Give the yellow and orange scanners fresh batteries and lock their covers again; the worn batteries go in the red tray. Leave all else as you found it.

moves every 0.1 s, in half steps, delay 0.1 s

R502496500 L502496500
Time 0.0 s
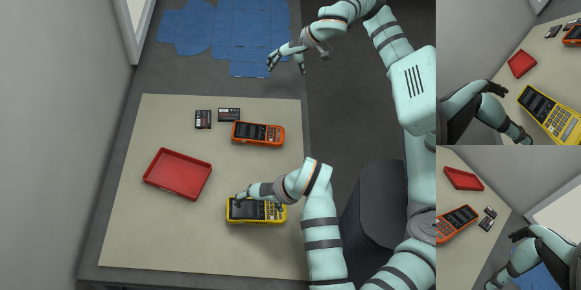C555 R545703461500600500402500521081t513490603i518589604m503590605e614684510 L519713355500600500598500479081t513510603i518411604m503410605e555691279

R504492499 L504490499
R506478499500500502500e504482497 L506478499500500502500e508474499
R506462499e509462495 L506464499e518452497
R508450497e513446492 L508450499e520442499
R508448497e509448491 L508446499e514444502
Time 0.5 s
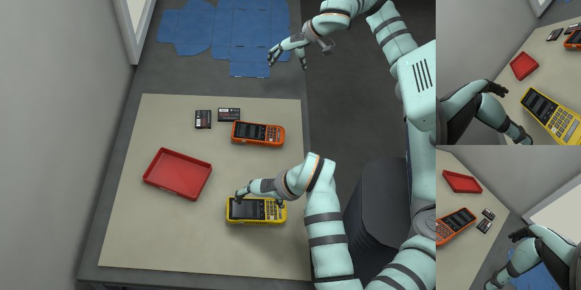C555 R546697461499600500402499521081t513490603i518589604m503590605e615679510 L519707355499600500598501479081t513510603i518411604m503410605e557685279

R502456500e505460493 L502456498e510456503
R498466500e503466495 L498466500e508466503
R498462500500500502500e507458495 L498462500500500502500e510460503
R502456500e511450492 L502456500e514452502
R506462499e507458493 L506464499e510460503
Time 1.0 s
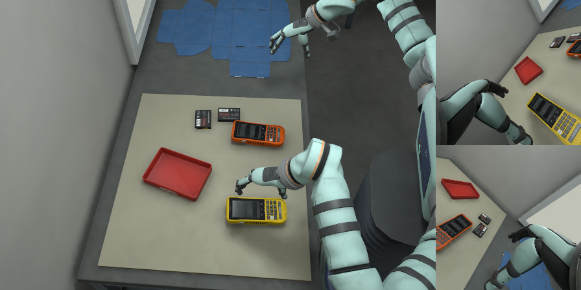C555 R546685461499600500402499521081t513490603i518589604m503590605e618666508 L519695354499600500598501479081t513510603i518411604m503410605e562671279

R504464499e503464493 L504466499e507464505
R498464500e503460493 L498464500e509462505
R498462500e505454491 L500460500e509458505
R502462500e505456493 L502460500e509460505
R502460500500500500500e503456492 L502460500500500500500e509458505
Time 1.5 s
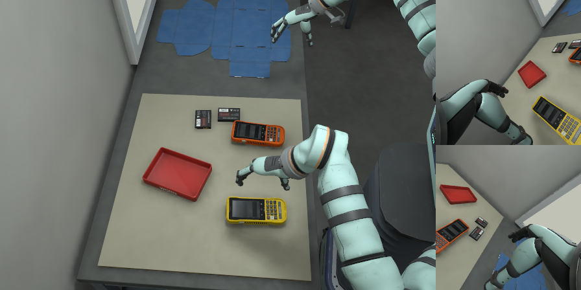C555 R546675461499600500402499521081t513490603i518589604m503590605e621653506 L520685355499600500598501479081t513510603i518411604m503410605e565659279

R500458500e503452492 L500458500e509454505
R500462500500500498500e503454492 L500462500500500498500e509456505
R500470500e503458494 L500470500e507462505
R498482498e503468495 L498482498e505474503
R498494500 L500496498
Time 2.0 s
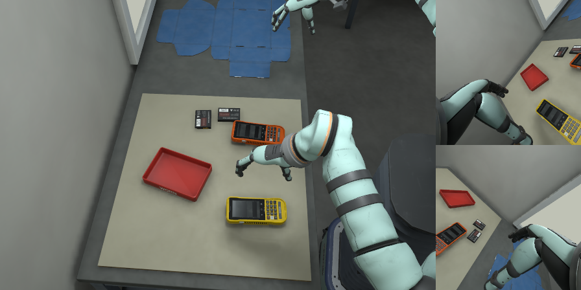C555 R545666461500600500402500521081t513490603i518589604m503590605e623641504 L519675355500600500598500479081t513510603i518411604m503410605e568647280

L500500500
hold
hold
hold
B500500502
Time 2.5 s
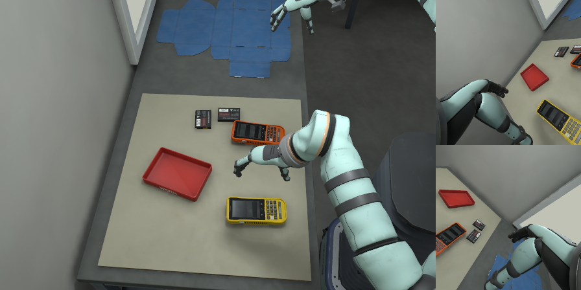C555 R545666461500600500402500521081t513490603i518589604m503590605e623639504 L519676355500600500598500479081t513510603i518411604m503410605e568645280

B500500513
B500500529
B500500542
B500500543
B500500533
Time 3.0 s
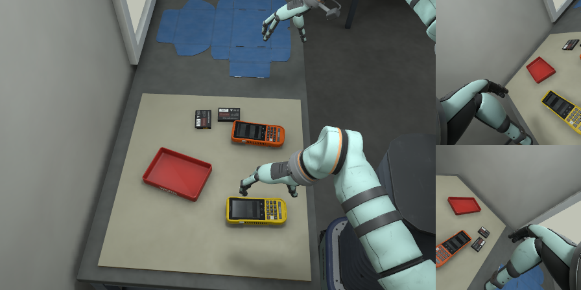C555 R539666452500600500401500513081t513490603i518589604m503590605e614639501 L521676344500600500599500487081t513510603i518411604m503410605e576645274

R504496500 B501500515
B508498503
B521494499
B535491499
B544489500
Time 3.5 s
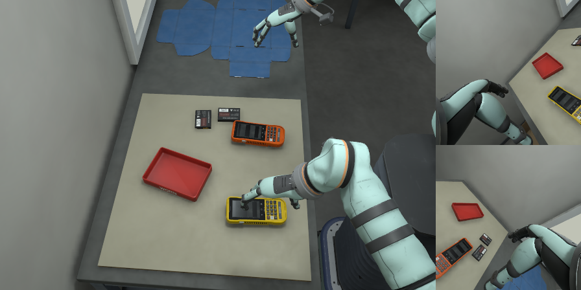C555 R530665446499600500400499507081t513490603i518589604m503590605e602639499 L519675337499600500600501493081t513510603i518411604m503410605e578645271

L486504504 B548487500
B546487500
B539490500
B527493500
B513497500
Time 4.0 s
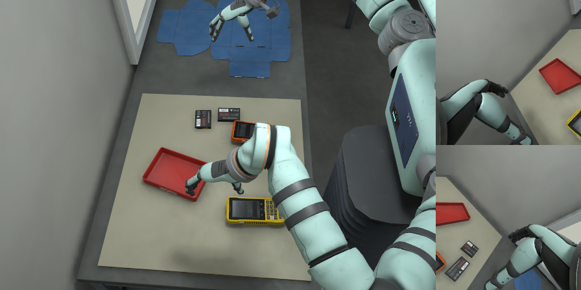C555 R503667456500600500400500507081t513490603i518589604m503590605e578639508 L492676346500600500600500493081t513510603i518411604m503410605e555645278

hold
hold
hold
hold
hold
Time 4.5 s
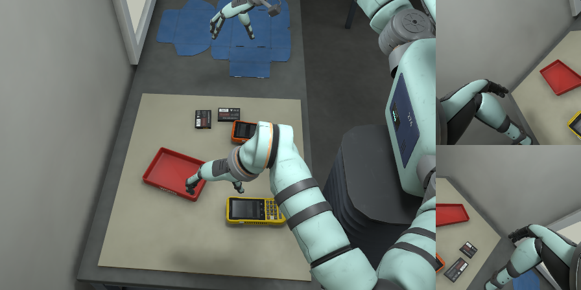C555 R505666455499600500400499507081t513490603i518589604m503590605e575639509 L494675346499600500600501493081t513510603i518411604m503410605e552645279

hold
hold
hold
hold
hold
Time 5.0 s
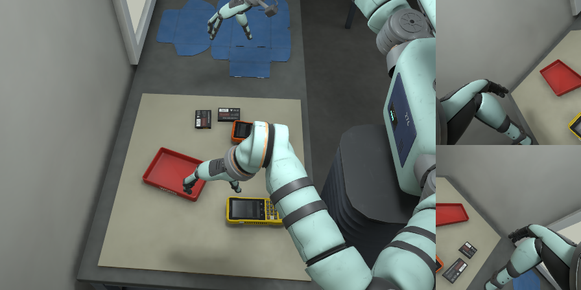C555 R504666455500600500400500507081t513490603i518589604m503590605e575639509 L493676346500600500600500493081t513510603i518411604m503410605e551645279

R500500498
R502502492496498498500
R506504482488494498500
R510508470482492498500e500506502
R512510458476490496500e500500500
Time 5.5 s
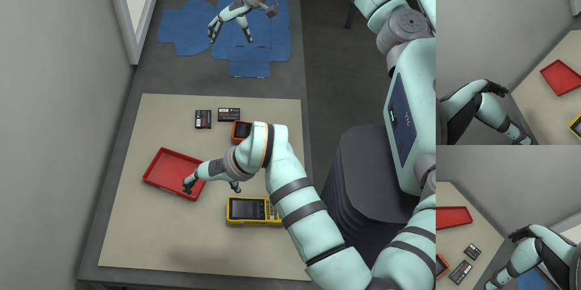C555 R504668452501600494400501504081t513490603i518589604m503590605e575640509 L492676346500600500600500493081t513510603i518411604m503410605e551645280

R516510446466488494500e498506500
R522510434458488490500e502512506
R526504426450490488500e500512504
R528494420440492486500e502514506
R532482416430496482500e502516506
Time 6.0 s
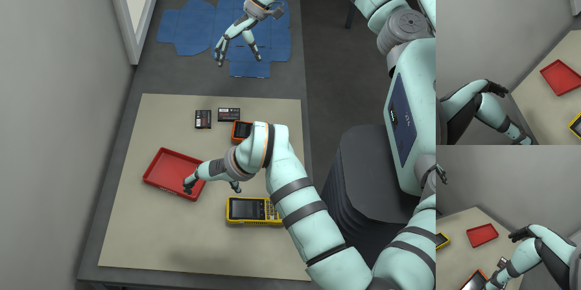C555 R509670434511590458401509492081t513490603i518589604m503590605e576641510 L492676346500600500600500493081t513510603i518411604m503410605e551645280

R534468418422500476500e502518506
R530450424414506470500e502524508
R518434438408514464500e504520508
R502424458404524458500e504518506
R484424482402532448500e502526506
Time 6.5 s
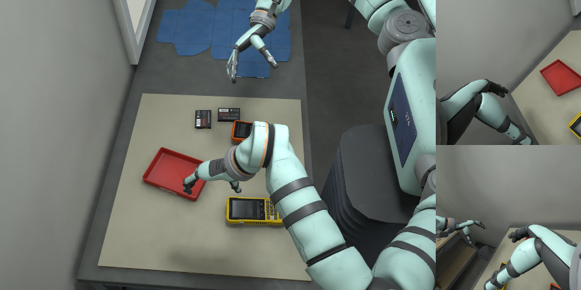C555 R516656412523529407405527485081t513490603i518589604m503590605e577645512 L492675346500600500600500493081t513510603i518411604m503410605e551645279

R466438504404534430500e496528506
R450460518408534412500e490526500
R438486528410532402500e484526498
R430512536412532396500
R428536542418534392500
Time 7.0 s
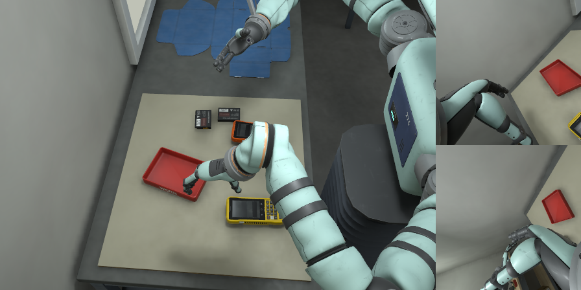C555 R501643416476445420440573468081t513490603i518589604m503590605e576651512 L492675346500600500600500493081t513510603i518411604m503410605e551645279

R434566546420536390500e484524494
R444588546424540390500e486526496
R460608542430540390500e486524494
R482620534436540392500e488520494
R508628524444540394500e490520496
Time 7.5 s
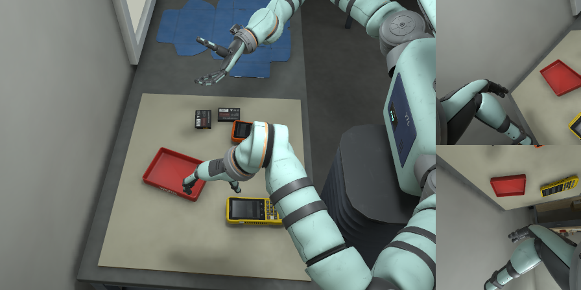C555 R483667431405475481499563422081t513490603i518589604m503590605e573658511 L492676346500600500600500493081t513510603i518411604m503410605e551645279

R528626514450538398500e488520492
R546620506456538402500e488518492
R560608498462536406500e490516494
R570592492468532410500e490518494
R574574486472528418500e492516494
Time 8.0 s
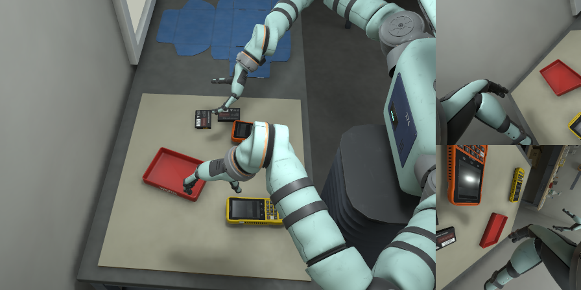C555 R494704434422562508505518402081t513490603i518589604m503590605e570664510 L492676346500600500600500493081t513510603i518411604m503410605e551645279

R576558484478524426500e492516494
R572542484482520434500e494512496
R566530484486516442500e494512496
R556520486488514450500e494514494
R546514488492510460500e496510498
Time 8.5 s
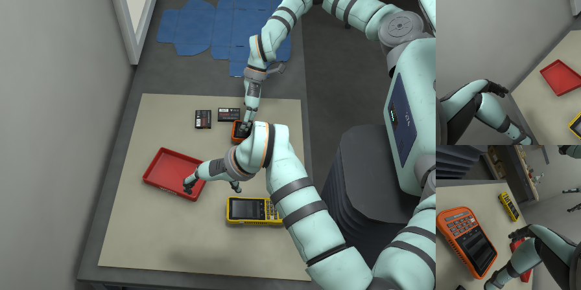C555 R515719430476597504490502401081t513490603i518589604m503590605e569667509 L492676346500600500600500493081t513510603i518411604m503410605e551645279

R536506492494506472500e496508496
R524502494496504482500e498506498
R514498496498502490500e496504496
hold
hold
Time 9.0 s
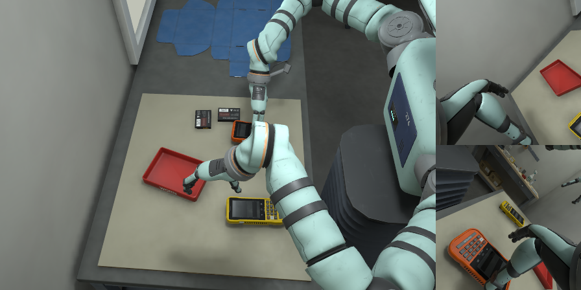C555 R523721428497600501485500401081t513490603i518589604m503590605e569669509 L492676346500600500600500493081t513510603i518411604m503410605e551645279

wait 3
R502496500
R504494500
hold
hold
R500534500
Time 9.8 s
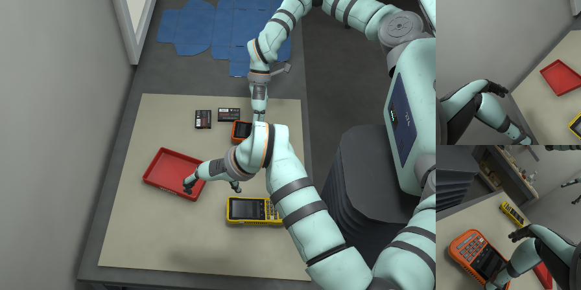C555 R523721428497600501485500401081t513490603i518589604m503590605e569669509 L492676346500600500600500493081t513510603i518411604m503410605e551645279

R498568500
R498566500500502502500
R500548500
R502530500
R502518500
